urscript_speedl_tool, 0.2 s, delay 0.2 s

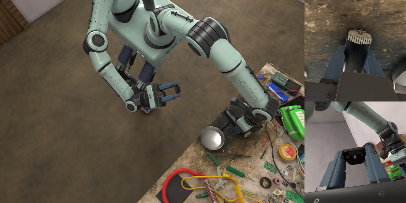R 64 751 357, 79 -62 -2, 19 26 -95, 36. L 337 879 241, 0 100 0, -85 0 -53, 36. Camera 899, -3 92 38, 100 4 0

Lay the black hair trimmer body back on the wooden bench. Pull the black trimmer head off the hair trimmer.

speedl(in_tool([0.000, 0.000, 0.000, 0.00, 0.00, 0.00]), a=5) # right
rq_move(184) # right
speedl(in_tool([0.000, 0.000, 0.000, 0.00, 0.00, 0.00]), a=5) # left
rq_move(118) # left
